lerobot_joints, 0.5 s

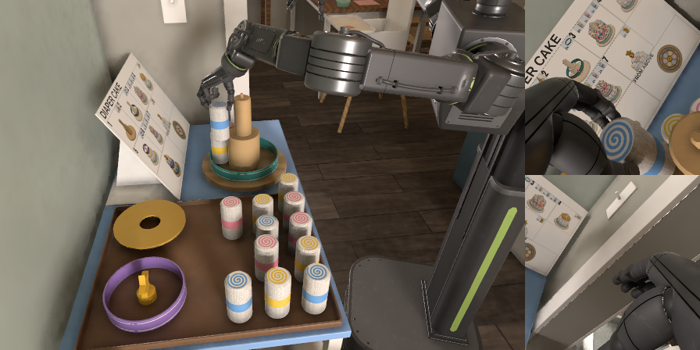R joints 137 71 -111 130 -108 72 -118, 476 -251 1174, 26 0 -97, 97 0 26, 81, tips 13 -10 103, 18 89 104, 3 89 105, -11 90 102, -24 88 86. L joints 104 29 -107 84 71 -59 60, 642 97 1021, 0 0 -100, -100 8 0, 42, tips 12 -13 105, 20 -68 105, 5 -68 105, -9 -35 47, -18 -35 43. Torso joints 715. Base. Camera 331 941 1447, 19 -79 -59, -97 -23 0
{"right_j1.pos": 137.3, "right_j2.pos": 71.1, "right_j3.pos": -110.5, "right_j4.pos": 129.9, "right_j5.pos": -107.7, "right_j6.pos": 72.2, "right_j7.pos": -118.0, "right_grip.pos": 100, "right_thumb_x.pos": 12.6, "right_thumb_y.pos": -10.3, "right_thumb_z.pos": 103.3, "right_index_x.pos": 17.7, "right_index_y.pos": 89.0, "right_index_z.pos": 104.3, "right_middle_x.pos": 3.3, "right_middle_y.pos": 89.5, "right_middle_z.pos": 105.3, "right_ring_x.pos": -10.5, "right_ring_y.pos": 89.9, "right_ring_z.pos": 102.2, "right_little_x.pos": -23.7, "right_little_y.pos": 87.8, "right_little_z.pos": 85.8, "left_j1.pos": 104.0, "left_j2.pos": 28.6, "left_j3.pos": -106.9, "left_j4.pos": 84.4, "left_j5.pos": 71.4, "left_j6.pos": -58.7, "left_j7.pos": 59.9, "left_grip.pos": 52, "left_thumb_x.pos": 12.5, "left_thumb_y.pos": -12.9, "left_thumb_z.pos": 104.6, "left_index_x.pos": 20.0, "left_index_y.pos": -67.5, "left_index_z.pos": 105.3, "left_middle_x.pos": 5.4, "left_middle_y.pos": -67.6, "left_middle_z.pos": 105.2, "left_ring_x.pos": -8.8, "left_ring_y.pos": -35.4, "left_ring_z.pos": 46.9, "left_little_x.pos": -18.3, "left_little_y.pos": -35.5, "left_little_z.pos": 42.7, "t1.pos": 715.3, "forward.pos": 0.0, "left.pos": 0.0, "turn_left.pos": 0.0}

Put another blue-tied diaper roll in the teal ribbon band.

{"right_j1.pos": 137.3, "right_j2.pos": 71.1, "right_j3.pos": -110.5, "right_j4.pos": 129.9, "right_j5.pos": -107.7, "right_j6.pos": 72.2, "right_j7.pos": -118.0, "right_grip.pos": 100, "right_thumb_x.pos": 12.5, "right_thumb_y.pos": -10.3, "right_thumb_z.pos": 103.3, "right_index_x.pos": 17.8, "right_index_y.pos": 89.0, "right_index_z.pos": 104.3, "right_middle_x.pos": 3.3, "right_middle_y.pos": 89.5, "right_middle_z.pos": 105.3, "right_ring_x.pos": -10.6, "right_ring_y.pos": 89.9, "right_ring_z.pos": 102.2, "right_little_x.pos": -23.7, "right_little_y.pos": 87.8, "right_little_z.pos": 85.8, "left_j1.pos": 96.3, "left_j2.pos": 28.6, "left_j3.pos": -110.4, "left_j4.pos": 84.2, "left_j5.pos": 63.1, "left_j6.pos": -51.2, "left_j7.pos": 66.3, "left_grip.pos": 34, "left_thumb_x.pos": 12.5, "left_thumb_y.pos": -25.9, "left_thumb_z.pos": 102.6, "left_index_x.pos": 19.7, "left_index_y.pos": -60.5, "left_index_z.pos": 105.2, "left_middle_x.pos": 5.4, "left_middle_y.pos": -62.6, "left_middle_z.pos": 104.3, "left_ring_x.pos": -9.0, "left_ring_y.pos": -35.5, "left_ring_z.pos": 46.6, "left_little_x.pos": -18.0, "left_little_y.pos": -35.5, "left_little_z.pos": 42.8, "t1.pos": 715.2, "forward.pos": -0.1, "left.pos": 0.1, "turn_left.pos": 0.0}
